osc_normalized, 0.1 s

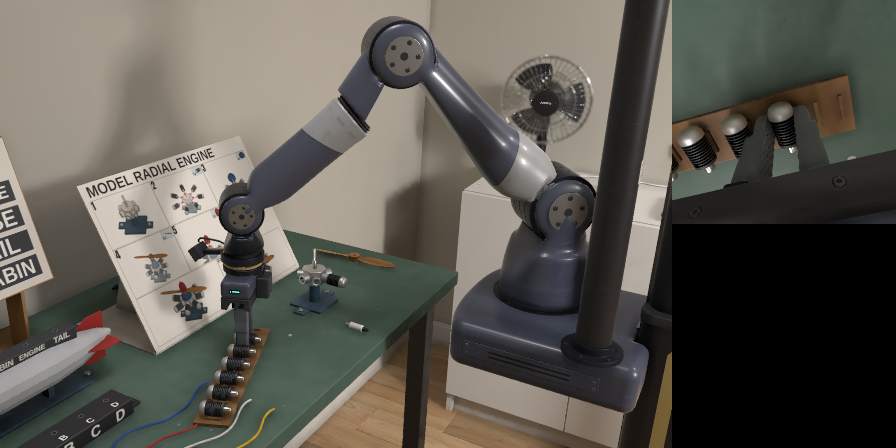R 461 322 24, 0 0 -100, 42 -91 0, 20. Base. Camera -212 1162 625, 48 -80 -35, -86 -52 2

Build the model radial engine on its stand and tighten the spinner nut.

[0.000, 0.002, 0.008, 0.000, 0.000, 0.000, 1.00, 0.000, 0.000, 0.000]
